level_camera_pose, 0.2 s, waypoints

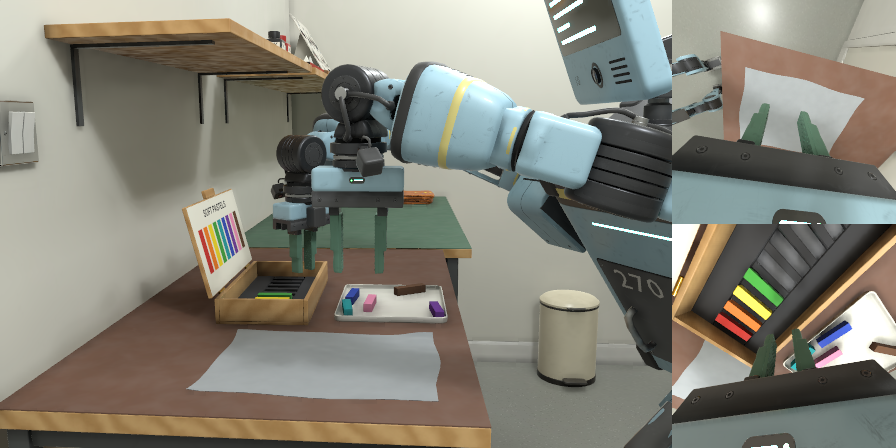R -66 266 1168, -1 100 1, 65 0 76, 23. L 26 177 784, -1 100 0, -99 -1 11, 40. Base. Camera 1152, 0 16 99, 100 2 0
R484567542499600501565500576023 L507544446499600500401499511040 B500500500

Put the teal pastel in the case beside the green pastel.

R500569535500600500598500519025 L507544446499600500401499510040
